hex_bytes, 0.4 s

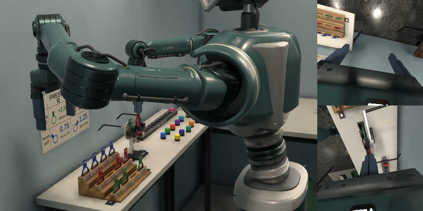R -80 451 1575, -1 100 0, -92 -1 38, 1. L -245 320 1059, 0 100 0, -38 0 -92, 110. Base. Camera 614, 0 27 96, 100 2 0

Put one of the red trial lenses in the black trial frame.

8017FF87E800800800FFF800800800800800800000800800800
